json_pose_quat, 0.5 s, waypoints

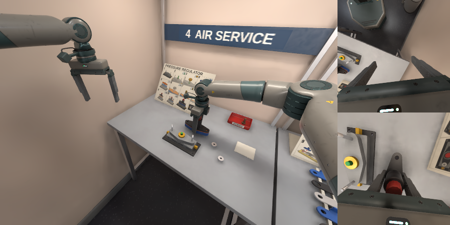R 691 -123 882, 0 0 -100, 85 -53 0, 58. L 612 344 1111, 0 0 -100, 0 100 0, 128. Base. Camera 145 7 1402, 79 5 -61, 7 -100 0
{"right": {"position": [0.691, -0.123, 0.882], "rotation": [0.001, 0.874, 0.485, 0.000], "gripper": 0.058}, "left": {"position": [0.612, 0.344, 1.111], "rotation": [0.001, 0.000, -1.000, 0.001], "gripper": 0.128}, "base": [0.000, 0.000, 0.000]}

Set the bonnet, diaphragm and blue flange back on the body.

{"right": {"position": [0.691, -0.123, 0.914], "rotation": [0.001, 0.874, 0.486, 0.001], "gripper": 0.048}, "left": {"position": [0.611, 0.344, 1.112], "rotation": [0.000, 0.000, -1.000, 0.000]}}
